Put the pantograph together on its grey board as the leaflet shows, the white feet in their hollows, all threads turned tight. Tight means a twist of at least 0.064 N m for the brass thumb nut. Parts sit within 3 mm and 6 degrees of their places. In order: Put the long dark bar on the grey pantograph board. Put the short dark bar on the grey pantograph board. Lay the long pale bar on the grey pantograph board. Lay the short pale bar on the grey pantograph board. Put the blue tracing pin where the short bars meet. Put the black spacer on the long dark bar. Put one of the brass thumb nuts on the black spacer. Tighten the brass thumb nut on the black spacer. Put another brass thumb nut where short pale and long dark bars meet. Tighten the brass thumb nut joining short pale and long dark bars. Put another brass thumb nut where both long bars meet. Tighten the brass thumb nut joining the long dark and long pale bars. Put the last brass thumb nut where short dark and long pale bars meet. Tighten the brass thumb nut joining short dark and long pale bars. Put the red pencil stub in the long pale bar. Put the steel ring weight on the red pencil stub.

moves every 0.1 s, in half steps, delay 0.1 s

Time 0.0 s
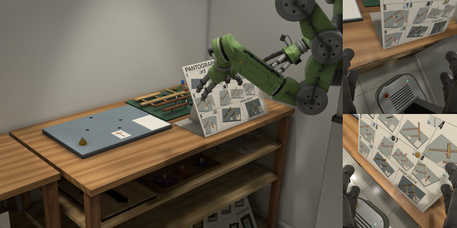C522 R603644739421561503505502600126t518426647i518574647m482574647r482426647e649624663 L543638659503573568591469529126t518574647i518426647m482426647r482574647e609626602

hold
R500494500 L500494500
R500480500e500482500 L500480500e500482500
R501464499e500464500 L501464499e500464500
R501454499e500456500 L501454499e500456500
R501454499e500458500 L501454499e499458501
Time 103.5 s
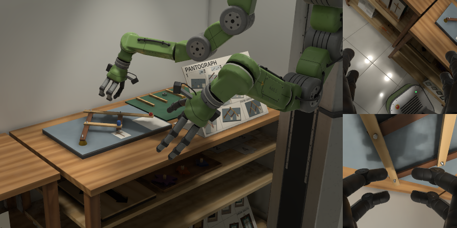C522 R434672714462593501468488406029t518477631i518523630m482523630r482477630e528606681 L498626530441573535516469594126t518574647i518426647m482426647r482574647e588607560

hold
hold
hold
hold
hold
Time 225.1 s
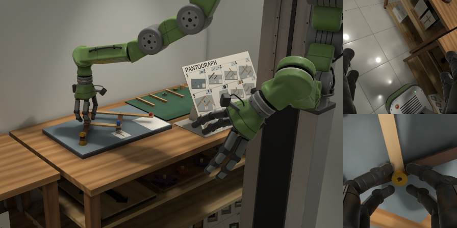C522 R416685690500600500479500402018t519483647i518517646m482517647r482484646e484597664 L520621497433573513484469594126t518574647i518426647m482426647r482574647e594602554

R502496500500398500500
R502496500500398500500
R502498500500402500500
R502498500500420500500
R504498500500442502500
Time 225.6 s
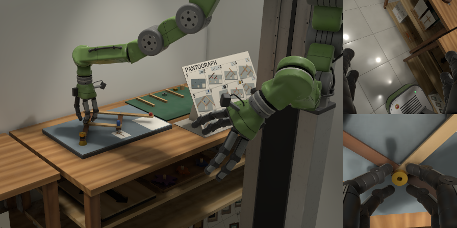C522 R416685690500600500568500426018t519483647i518517646m482517647r482484646e484598664 L520621497433573513484469594126t518574647i518426647m482426647r482574647e594602554

R502498500500470502500
R504498500500490500500
hold
hold
R502500502
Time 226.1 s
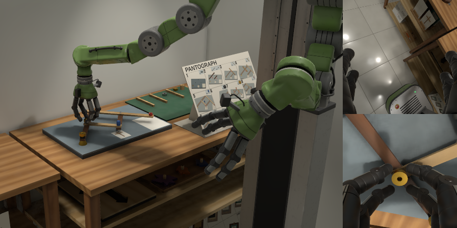C522 R416685690500600500585500448018t519483647i518517646m482517647r482484646e485598664 L520621497433573513484469594126t518574647i518426647m482426647r482574647e594602554

R502502502t500504500i500498500m500497500r500502500
Rt500506500i500495500m500495500r500504500
R504500500t500506500m500495500
Rt500506500i500495500m500494500r500504500
Rt500506500i500495500m500494500r500505500
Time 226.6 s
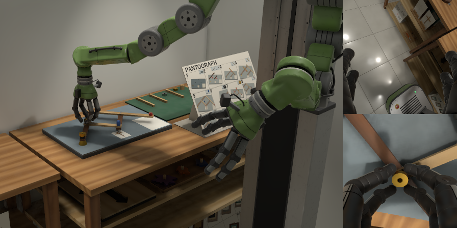C522 R416685691500600500585500448008t519489647i518513647m482513647r482487646e484598664 L520621497433573513484469594126t518574647i518426647m482426647r482574647e594602554

Rt500506500i500495500m500494500
Rt500505500i500495500m500494500r500505500
Ri500495500r500505500
Ri500495500r500505500
R502498500t500508496i500489495m500488495r500510496
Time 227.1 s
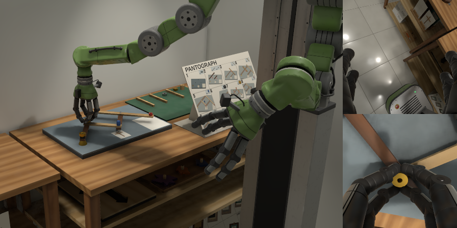C522 R416685691500600500585500448000t519494648i518508648m482507648r482493647e484598664 L520621497433573513484469594126t518574647i518426647m482426647r482574647e594602554

Rt500510495i500486493m500485493r500512494
Rt500511494i500485492m500483492r500514493
R502498500500504500500t499515492i500480489m500479488r500519489
R502498500500524500500t499516491i500478487m500477486r500521488
R502496500500548500500t499517490i500476486m500475485r500523487
R502496500500576500500
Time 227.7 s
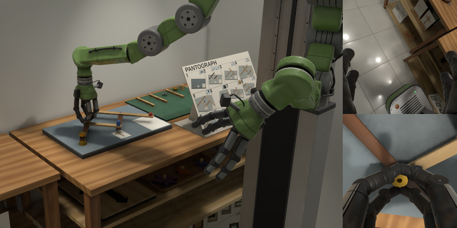C522 R416686691500600500578500437000t518497646i518504645m482505647r482494646e484598664 L520621497433573513484469594126t518574647i518426647m482426647r482574647e594602554

R502496500500598500500t500518489i500475484m500472482r500526484
R504498500500606500500t500521487i500471481m500469479r500529481
R504498500500608500500t500524485i500468479m500466476r500532478
R502496500500610500500t500524485i500468478m500467476r500531478
R502496502500610500500
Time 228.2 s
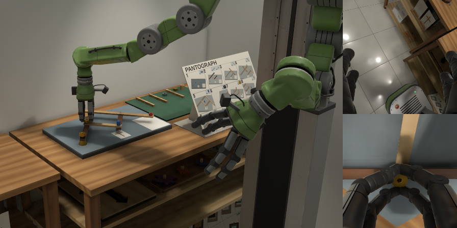C522 R416686691500600500495500400000t519497646i518504645m482503646r482496645e484597664 L520621497433573513484469594126t518574647i518426647m482426647r482574647e594602554

R502498500500608500500
R502496500500610500500r500532478
R502496500500610500500
R502498500500610502500
R504498500500608500500
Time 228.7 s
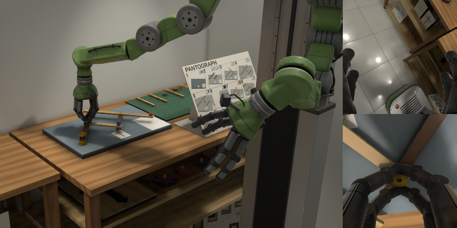C522 R416685691500600500412500453000t519496646i518503645m482503646r482496645e483594665 L520621497433573513484469594126t518574647i518426647m482426647r482574647e594602554

R504496500500608500500t499525484
R502496500500608500500
R502498500500610500500r500530479
R502498500500610500500
R502496500500610502500
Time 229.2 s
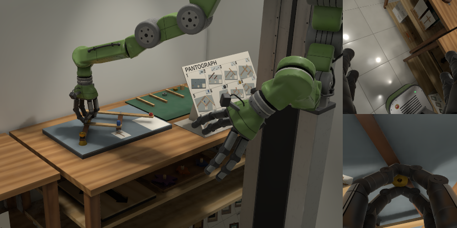C522 R416686691500600500415500552000t519496647i518503644m482504646r482497644e482591665 L520621497433573513484469594126t518574647i518426647m482426647r482574647e594602554

R504496500500610500500m500465475
R504498500500610500500i500469479
R502496500500608500500
R502496500500608500500
R502496500500610500500t500525484i500471481m500466476r500529481
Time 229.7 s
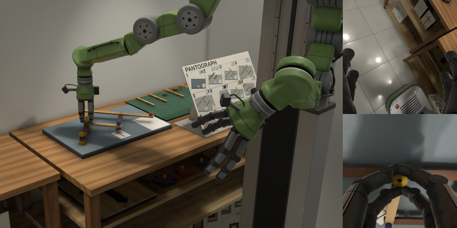C522 R416685691500600500501500600000t519495647i518502644m482504647r482497644e480588666 L520621497433573513484469594126t518574647i518426647m482426647r482574647e594602554

R502496500500606500500i500472481r500528481
R502496500502586500500i500471481r500529481
R504498500502562500500m500465475
R504498500500534502500t499519488i500480487m500475483r500519488
Rt499503496i500499498m500495495r500501498
